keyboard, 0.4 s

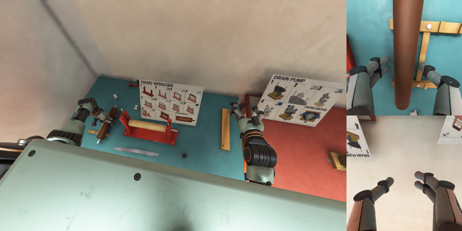R 320 465 310, 17 19 97, -99 6 16, 44, tips 0 -31 146, 12 30 147, -12 30 146. L -479 817 395, 0 100 0, -98 0 20, 62, tips 0 40 145, 12 -39 146, -12 -39 147. Base. Camera 859, 0 87 49, 100 0 0

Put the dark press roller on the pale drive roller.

R> x1 L> f2 x15 thumb 0 -6 0 index 0 6 0 middle 0 6 0
